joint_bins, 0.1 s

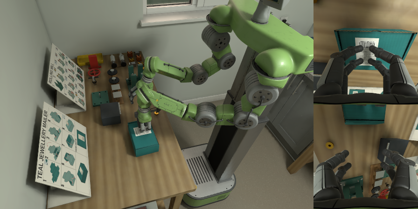R joints -2 -33 80 73 46 -129 46, 497 -181 1005, 30 2 -95, 95 4 30, 79, tips 18 -48 147, 18 47 146, -18 47 147, -18 -47 147. L joints -28 2 61 46 50 -136 -9, 509 -21 949, 3 0 -100, -4 100 0, 12, tips 19 15 145, 18 -13 144, -18 -13 145, -18 14 145. Torso joints 766. Base. Camera 665 683 1893, -21 -66 -72, -96 27 4

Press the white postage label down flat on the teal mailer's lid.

128 128 128 128 128 128 128 160 128 128 128 128 128 128 128 128 128 128 128 128 127 124 129 130 128 129 129 39 128 132 130 128 122 130 128 122 131 128 134 130 128 128 128 128
